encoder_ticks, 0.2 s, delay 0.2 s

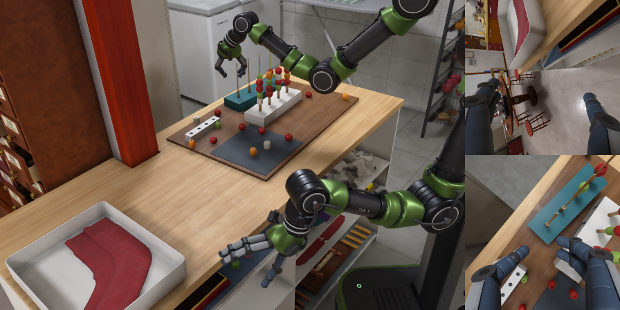R joints 31 35 87 8 -82 141, 621 -573 182, -4 -31 -95, -100 -4 5, 41, tips 0 -29 145, 12 29 146, -12 29 146. L joints 15 5 113 0 -104 0, 593 352 103, 78 20 -60, -58 -15 -80, 126, tips 0 75 145, 12 -74 147, -12 -74 147. Torso joints 636. Base. Camera 581 1011 861, 3 -83 -56, -100 0 -6
2399,2441,3041,2135,1115,3658,41,0,-29,145,12,29,146,-12,29,146,2215,2103,3334,2051,860,2046,126,0,75,145,12,-74,147,-12,-74,147,636,0,0,2048

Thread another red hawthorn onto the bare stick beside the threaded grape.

2341,2441,2855,2126,1317,3606,42,0,-30,145,12,30,146,-12,29,146,2215,2103,3334,2051,860,2046,126,0,75,145,12,-74,147,-12,-74,147,636,0,0,2048
